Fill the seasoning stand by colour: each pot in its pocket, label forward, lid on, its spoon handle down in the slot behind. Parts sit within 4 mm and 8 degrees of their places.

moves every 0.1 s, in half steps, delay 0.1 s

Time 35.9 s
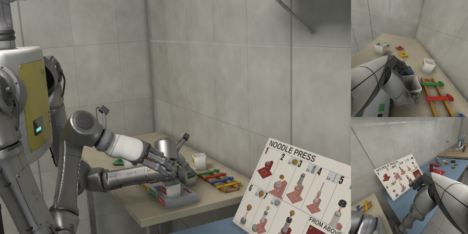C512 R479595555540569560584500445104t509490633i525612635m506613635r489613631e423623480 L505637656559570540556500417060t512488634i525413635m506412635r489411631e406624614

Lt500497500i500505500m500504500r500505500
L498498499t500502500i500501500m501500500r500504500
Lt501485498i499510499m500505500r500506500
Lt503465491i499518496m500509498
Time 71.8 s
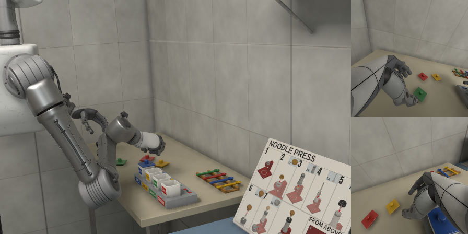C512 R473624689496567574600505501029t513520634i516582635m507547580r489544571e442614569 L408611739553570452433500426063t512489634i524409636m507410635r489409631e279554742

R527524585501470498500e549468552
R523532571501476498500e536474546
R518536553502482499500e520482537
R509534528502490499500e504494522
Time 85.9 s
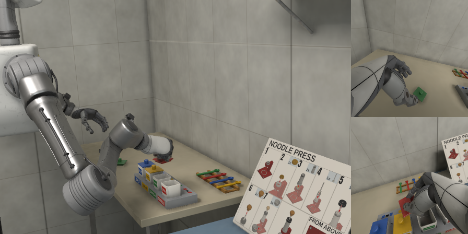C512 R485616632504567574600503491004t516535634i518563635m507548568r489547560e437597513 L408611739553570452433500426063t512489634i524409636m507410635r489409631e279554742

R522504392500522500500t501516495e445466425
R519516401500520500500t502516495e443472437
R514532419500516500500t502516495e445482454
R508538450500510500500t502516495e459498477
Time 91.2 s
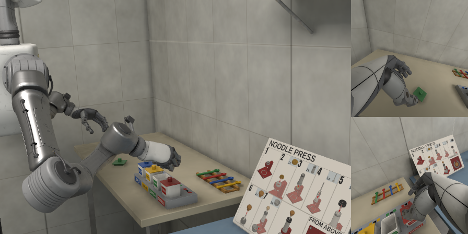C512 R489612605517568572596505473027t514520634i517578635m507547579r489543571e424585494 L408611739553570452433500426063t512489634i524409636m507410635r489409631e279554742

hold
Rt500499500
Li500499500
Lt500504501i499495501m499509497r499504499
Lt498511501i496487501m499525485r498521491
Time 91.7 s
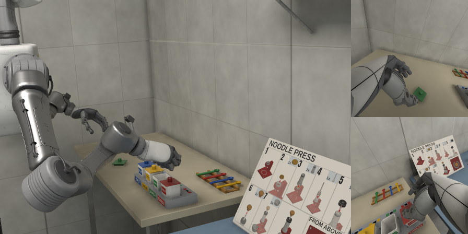C512 R489612604517568572596505473028t514520634i517581635m507547580r489543572e424585494 L408611739553570452433500426064t512490634i524408636m506412635r489409631e279554742

Lt497517499i493483499m500540461r499544469
Lt497516498i493485498m501531454r501541451
Lm501516467r501523452
Lr501505472
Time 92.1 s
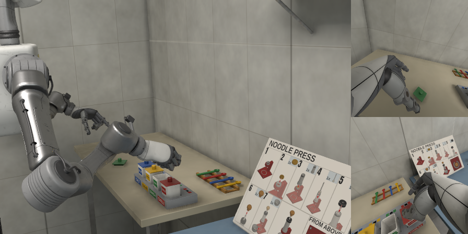C512 R489612605517568572596505473028t514520634i517581635m507547580r489543572e424585494 L408611739553570452433500426071t509508634i517389635m506451591r488455590e279554742

Lm500501493r501500491
Lr501500497
L501502496500498500500t501496501i500503501
L509512490500490500500t501492501i500506501
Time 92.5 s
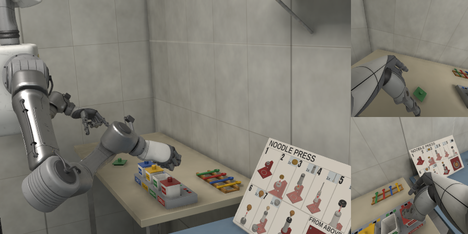C512 R489612605517568572596505473028t514520634i517581635m507547580r489543572e424585494 L408611739553570453433500426072t509510633i516390635m506453581r489457572e279554742

L521526485500482500500t502490500i500509500
L532538478500474500500t502490500i500510500
L540548470498468499500t502491500i500509500
L545556467498464501500t502490500i500509500
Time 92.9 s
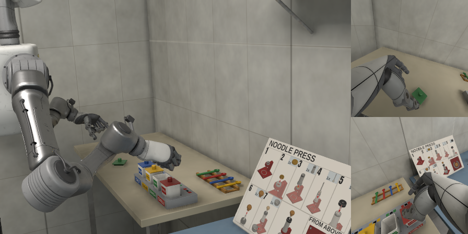C512 R489612605517568572596505473028t514520634i517581635m507547580r489543572e424585494 L413618736560570461445500416054t511498634i516401636m506453580r490457571e281571736

L547558468499464502500t502490500i500510500e559638413
L545556469499468502500t502490500i500509499e562616412
L535550475498474499500t502490500i500509500e551588419
R498498499 L520542483498484499500t500491499i500508499m500500499r500500499e532552443
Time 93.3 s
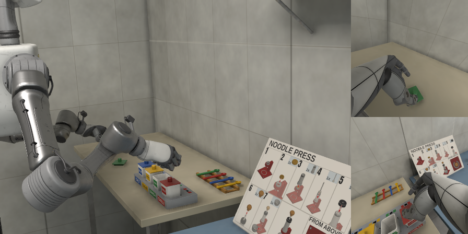C512 R489612604517568572596505473028t514520634i517581635m507547580r489543572e424585494 L424630730567570475468498405036t513485634i516413635m506453580r490457571e292600718

L507528492500492500500t500503500i500501500m501500500r499500500e515524471
L501514498t500503500i500501500m501500500e505508489
Lt500500501m500500501e501502498
Lt501485498i501515498m499500499r500500499
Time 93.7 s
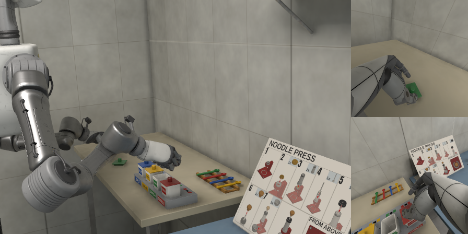C512 R489612604517568572596505473028t514520634i517581635m507547580r489543572e424585493 L426635729568570479473498404032t513484634i516418635m507453580r489457571e297607709

Lt500499500i500501500m499500500r501500500
Lt500501500
hold
L495498503
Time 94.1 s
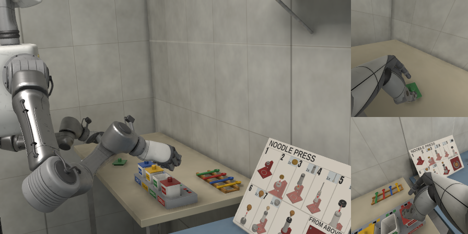C512 R489612604517568572596505473028t514520634i517581635m507547580r489543572e424585493 L426635729568570479473498404027t514480634i517420635m506453580r490457571e297607709

hold
hold
hold
L504510499t501497500i500502500
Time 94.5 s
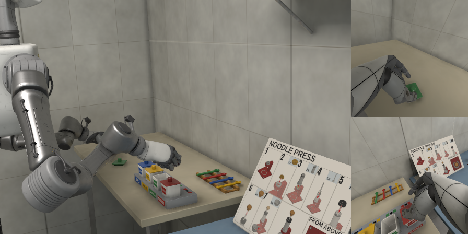C512 R489612604517568572596505473028t514520634i517581635m507547580r489543572e424585494 L425635729568570479473498404028t514480634i517419635m506453580r490457571e296607710

L509518498t501494500i500506500
L511522497t502491500i500509500
L509524497t502489500i500511500
L507528498t502490500i500511500
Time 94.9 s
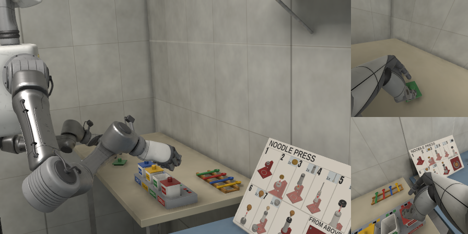C512 R489612604517568572596505473028t514520634i517581635m507547580r489543572e424585494 L428640729568570479473498404015t515471634i517427636m506453580r490457571e299609707

L505530497t502491500
L501520498t500498500i500505500
Lt500502500i500501500
Lt500496499i501507498m500500499r500500499
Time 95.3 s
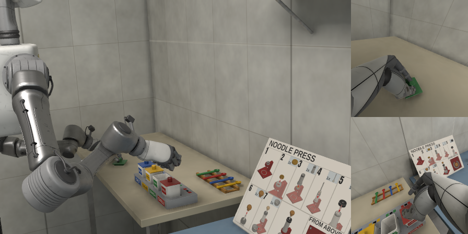C512 R489612604517568572596505473028t514520634i517581635m507547580r489543572e424585494 L429644728568570479473498404005t516465634i517434636m506453580r490457571e300611705

Lt501490497i502513496m500500496r500500497
Lt501485495i502516494
Lt501486495m500500497r500500497
L498496499t501485495i503516494m500500497r500500497
L498478499t501485496m500500497r500500497
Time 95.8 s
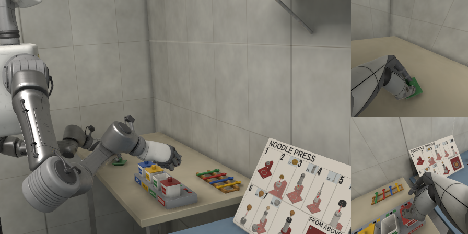C512 R489612604517568572596505473028t514520634i517581635m507547580r489543572e424585494 L429644728568570479473498404003t516464633i517436635m506453576r490457568e300611705

L501454498t501490498i502510497m500500497r500500497e500490527
L505428489500504500500t500494499i500506498m500500497r500500497e504484543
L511412478500508500500t500493498i500507498m500500497r500499497e513486548
L520410460500512500500t501491497i501509497m500500497e528492548
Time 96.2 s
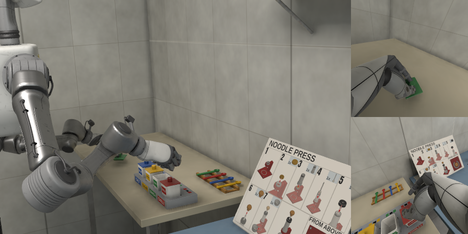C512 R489612604517568572596505473028t514520634i517581635m507547580r489543572e424585493 L429633727568570478471498404004t516465634i517436635m507453572r490457564e301608712

L529418444500516500500t501489497i502511497m500500497r499499498e543500544
L538438428500522500500t501488496i502513496m500499497r499499498e556508535
L545456417500526500500t501486496i502514495e565514528
L549474410498528499500t501484495i502515494r500498499e568516518
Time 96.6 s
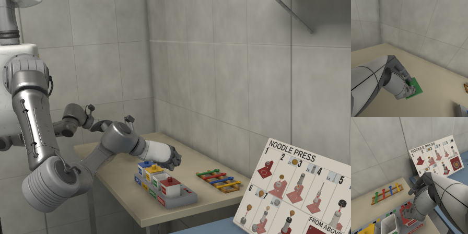C512 R489612604517568572596505473028t514520634i517581635m507547580r489543572e424585494 L435619716565570471461498408004t516465634i517436635m507452569r489455561e309609718

L550486408498528499500t501484495e571518508
L549494406500528500500t501484495e572518505
L549496406500528500500t501484495e575518501
L551498407498530499500t501484495e578516498
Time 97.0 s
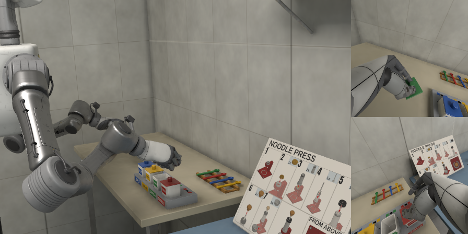C512 R489612604517568572596505473028t514520634i517581635m507547580r489543572e424585494 L446616696558570459444498417004t516465634i517437635m507451568r489453560e324613720

L551498407498530499500t501484495e580514497
L550500408498528499500t501484495e581510495
L551500407500528500500t501484495e584506491
L553500407500528500500t501484495e584504490
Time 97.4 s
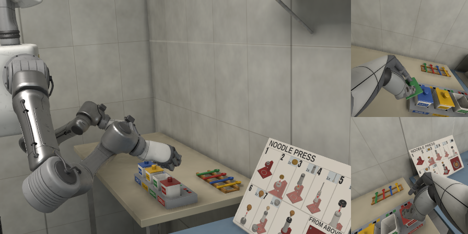C512 R489612604517568572596505473028t514520634i517581635m507547580r489543572e424585493 L457615675548570448428497431004t516465634i517437635m507451568r489453560e341616719

L553500407498530499500t501484495e585500488
L551500407498528499500t501484495e586498486
L551500407498528499500t501484495
L551502407498528499500t501484495
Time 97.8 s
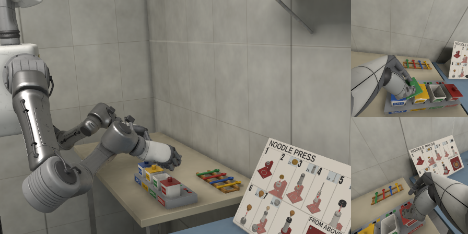C512 R489612604517568572596505473028t514520634i517581635m507547580r489543572e424585493 L469616652534570438414497449004t516465634i517437635m507451568r489453560e364616715

L552504409499528498500t501484495
L545516417501524498500t501484495e571486477
L537528432500520500500t501484495
L522534461498512499500t501484495
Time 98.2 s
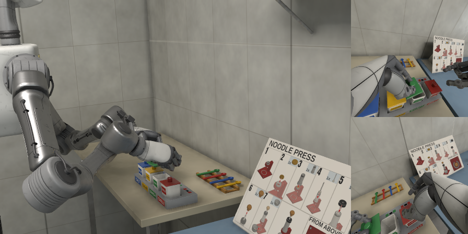C512 R489612604517568572596505473028t514520634i517581635m507547580r489543572e424585493 L479619633522571433406498467004t516465634i517437635m507451568r489453560e379614710

L509532484t501484495
L501518498t501484495
Lt501486496i502512496
Lt500492497i501507498m500500499
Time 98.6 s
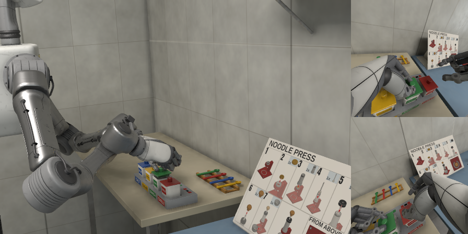C512 R489612604517568572596505473028t514520634i517581635m507547580r489543572e424585493 L481624629520570432405498470004t516465634i517437635m507451568r489453560e379615708

Lt500493498i501505499
L498500501500502500500t500493498m500500501
L499504502498508499500t500493498i501506498r500500501
L503506505496510499500t500493499i501507498
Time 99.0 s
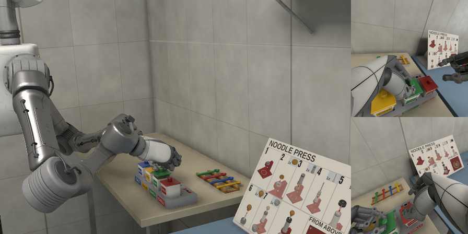C512 R489612604517568572596505473028t514520634i517581635m507547580r489543572e424585493 L481624629519570431404498471005t516465634i517436636m507451568r489453560e379614708

L503506505t500493498i501508497
L499508504t500493498i501507498
L498508501501502498500t500493498
L498508501t500491498i501508498
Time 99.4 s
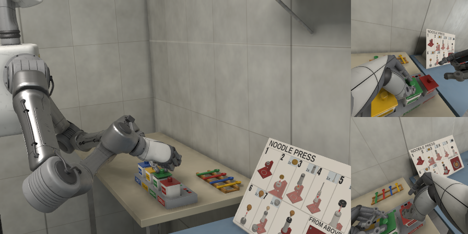C512 R489612604517568572596505473028t514520634i517581635m507547580r489543572e424585493 L482626630516569429403498475005t516465634i517436635m507452569r489453561e380613710

L498506501500500500500t500490497i501510497m500500499r500500499
L498506501t501488496i502512496
L498506501t500487496i502514495
L498498501t501486496i503515495
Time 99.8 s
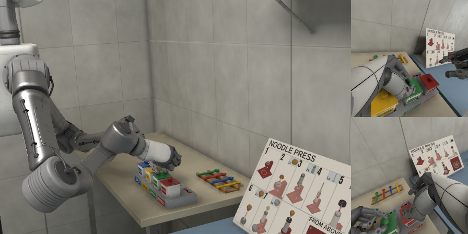C512 R489612604517568572596505473028t514520634i517581635m507547580r489543572e424585493 L482627630516569429403498476004t516464634i517436635m507452568r489453560e379614710

Lt501485495i503516494
Lt501485495
Lt501485495
Lt501485495
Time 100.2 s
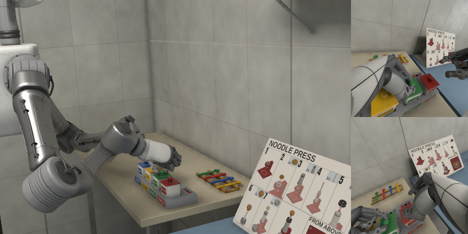C512 R489612604517568572596505473028t514520634i517581635m507547580r489543572e424585493 L482627630516569430403498475004t516464634i518436635m507452568r489453560e379613710

Lt501485495
Rt500502500i499499500 Lt501489497i501511496
Ri500498500 Lt500496499i500504499
Rt500508499i500493499m500500498r500500498 Lt500501500i500499500
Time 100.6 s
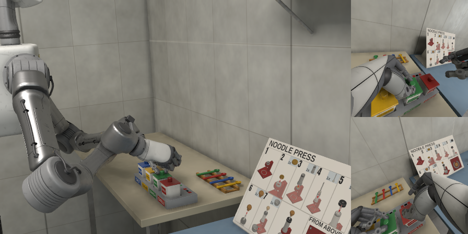C512 R489612604517568572596505473026t514521634i516581635m507547580r489543572e424585493 L482627630516569430403498475004t516464634i518436635m507452568r489453560e379614710

Rt500502500i500498500m500501500r500500499
Rt500505499i500495499m500500499 Lt500501500
Rt500498501i500502501m500500501r500500501 Lt500501500i500499500
Lt500503500i500497500
Lt499508500i500492500m500501503r500501503
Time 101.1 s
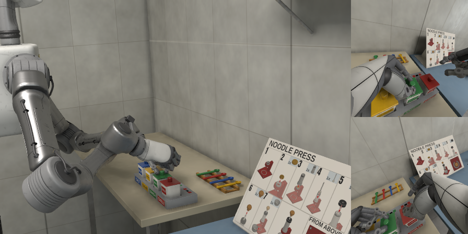C512 R489612604517568572596505473023t514524634i517578636m507547580r489543571e424585493 L482627630516569430403498475007t516466634i518433636m507452568r489453560e379613710

Rt500499500 Lt498513500i499490500m500500505r500501506
Lt497517500i499488500m500502508r500501506
Lt497517500i499491500m500501508r500501506
Lt498514500m500500506r500502505
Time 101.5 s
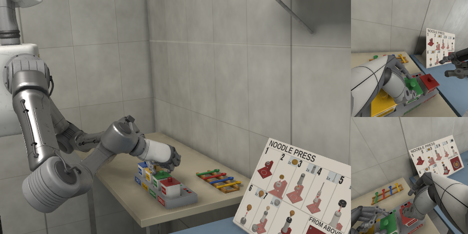C512 R489612604517568572596505473024t514523634i517579636m507547580r489543571e424585493 L482627630516569430403498475028t513481634i517420636m507454576r489455567e379613710

Lt498510500m500499504r500502504
Lt500497501
Lt501492501m500500501
Lt501491500
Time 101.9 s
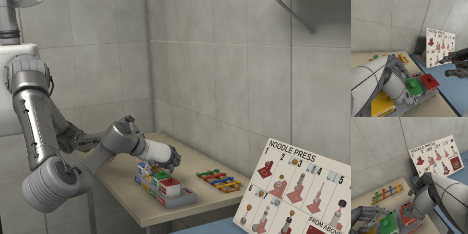C512 R489612604517568572596505473024t514523634i517579636m507547580r489543571e424585493 L482627630516569430403498475036t512487634i517418636m507453580r489457571e379614710

L498496501
L498492501
L498488501
L498480499
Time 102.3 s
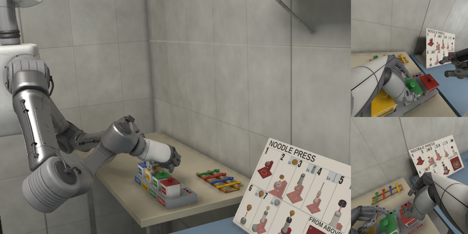C512 R489612604517568572596505473024t514523634i517579636m507547580r489543571e424585493 L482626630516569430403498475028t514480634i517418636m507453580r489457571e380613711

R499498502 L498472501
R509502513498508499500 L495464509
R521506527498516501500 L489456522
R537510544496524501500 L484450547
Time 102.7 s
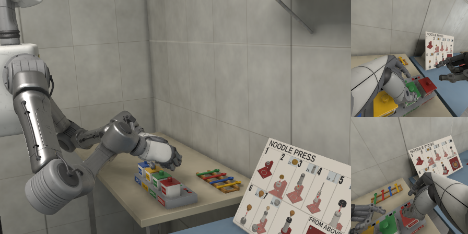C512 R491612606520568571595504469024t514523634i517579636m507547580r489543571e425587495 L482620631516569430403498475028t514480634i517418636m507453580r489457571e381612712

R548516556493532502500e552574607 L477446572e490468570
R552518563491536502500e555572625 L470444587e479460584
R554520564491538502500e552562634 L467444590e473456584
R556522565493538502500e548550635 L468446588e469452583
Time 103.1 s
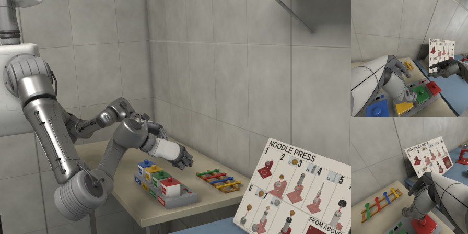C512 R502616617534571561586504448024t514523634i517579636m507547580r489544571e434602516 L477609646517569430403498475028t514480634i517418636m507453580r489457571e378606725

R556524565493538502500e545538638 L467446590
R556524565493538502500e543526638 L468448593
R558526565493538504500e539514637 L468452593
R558530565493538504500e534504637 L470466587
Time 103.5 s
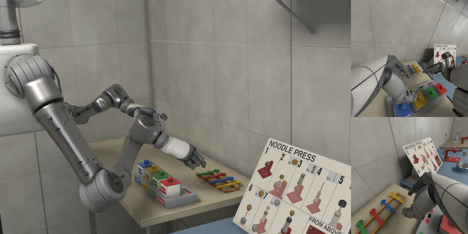C512 R515622630547575546568503427024t514523634i517579636m507547580r489544571e443610544 L470598666517569430403498475028t514480634i517418636m507453580r489457571e370596742

R557534563493538504500e532492632 L473482577
R553540555495534503500e526486618 L482504547
R545546545495528503500e517484599 L492520519
R526546524498518501500e507490562 L498518501
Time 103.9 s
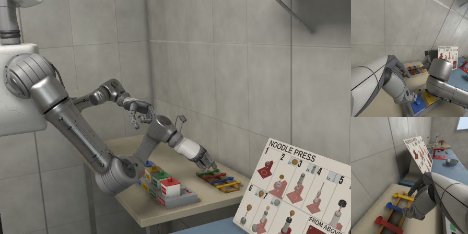C512 R527631643555578529547500412024t514523634i517579636m507547580r489544571e450609572 L465596680516569429403498475028t514480634i517418636m507453580r489457571e359586753

R510536507 L499506496
R501520496
R499506496
hold
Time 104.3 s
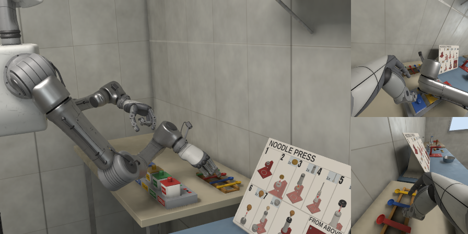C512 R530637645556579526542500409024t514523634i517579636m507547580r489544571e450608580 L465598680516569430403498476028t514480634i517418636m507453580r489457571e358587753

hold
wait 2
L499498496
hold
L501498496
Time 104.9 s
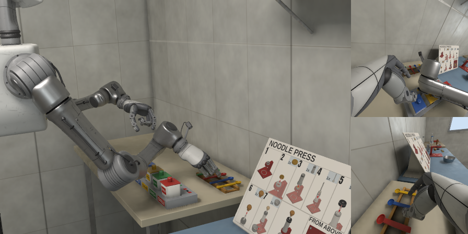C512 R530637645556579526542500409024t514523634i517579636m507547580r489544571e450609580 L466598680516569430403498476028t514480634i517418636m507453580r489457571e358587753

hold
hold
hold
R504508501t501504500i500495500
R508518502t501505500i500493499
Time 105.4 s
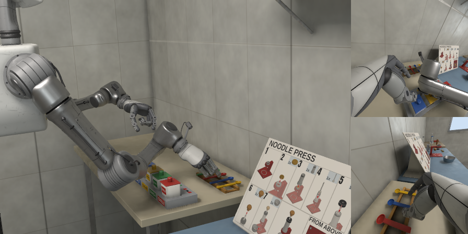C512 R530637645556579526542500409024t514523634i517579636m507547580r489544571e450608580 L466598679516569429403498476028t514480634i517418636m507453580r489457571e358587753

R510522503t501505500i500493499 L499498498
R510522503t501504500i500494500
R508526502t501504500
R506528502t501504500i500496500
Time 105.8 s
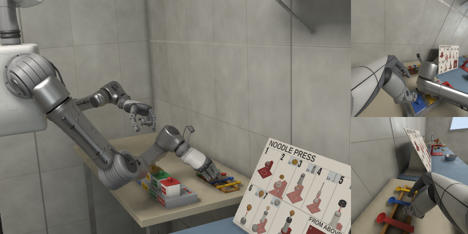C512 R532642646556579526542500409015t515528634i517572635m507547580r489544571e450608581 L466598679516569430403498475028t514480634i517418636m507453580r489457571e358587753

R502522499t501504500i500494500
R500522494t500504500i500494500
R504504499499500502500t500504500i500494500
Rt501504500i501495500
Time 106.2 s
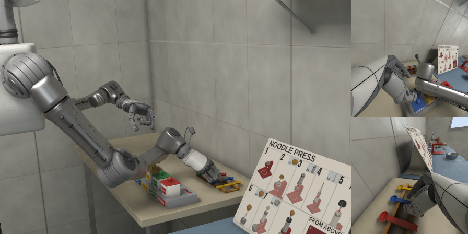C512 R533643647557578527542501409006t516534634i517565636m507547580r489544571e450607584 L465598679517569430403498476028t514480634i517418636m507453580r489457571e359587752

Rt501504500
R499504496t501504500
Rt500501500i500498499
R500496500500500500500t500503499i500495498m500500498r500500498
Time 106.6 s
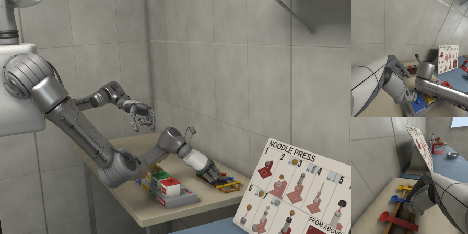C512 R534643648557578527542501409000t516538634i518561636m507547580r489544571e450608584 L465598679516569430403498476028t514480634i517418636m507453580r489457571e359587753

R502490501t500503499m500500497r500500497
R500484500i500498499m500500496r500500497
R497480497m500500497r500500497
Rm500500497r500501497
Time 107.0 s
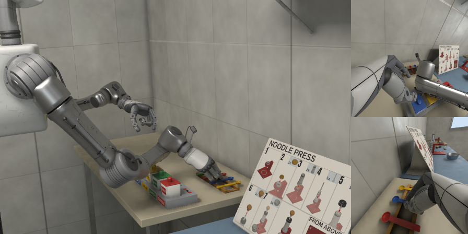C512 R535641648556578527542501409000t517541633i518556634m507547576r489544568e450608583 L466598680516569429403498475028t514480634i517418636m507453580r489457571e358587753

L495496494
hold
hold
R495480490500496500500t500503499i501497499
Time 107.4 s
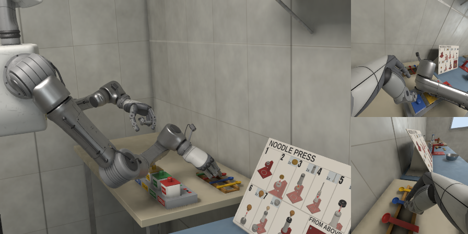C512 R534640648557578527542501409000t517541633i518557634m507547574r489545566e450608583 L466598679516569430403498475028t514480634i517418636m507453580r489457571e358587753

R486460475501492498500t499498501i499504502m500500506r500499506
R473448450503484497500t500501500i500502501r500499505
R462442430503476497500t500506498i500496498m500500502r500500502e489514395
R455440418503470497500t500500501i500502500m500500501r500500501e487506375
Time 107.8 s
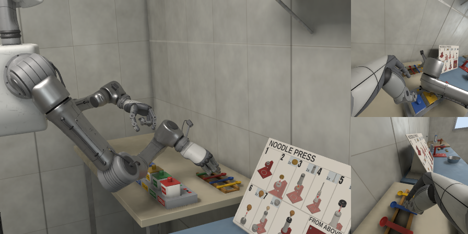C512 R530632641555577533550501413000t517541634i518558635m507547579r489544570e449610568 L466598679516569429403498476028t514480634i517418636m507453580r489457571e358587753

R455440414503468497500m500500501e484498372
R455442414503468497500e478490370
R455442414503468497500t500499500e477480368
R453442411503468497500e471468364
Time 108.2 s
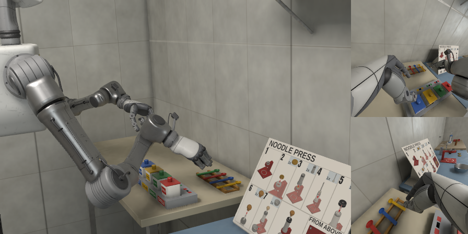C512 R522620626549575545566502425000t517541635i518560635m507547580r489543571e445610547 L466598679516569429403498476028t514480634i517418636m507453580r489457571e358587753

R451444411503468497500e464456362
R451446411503468497500e458440360
R453446411504468495500e451424356
R453448411505466497500
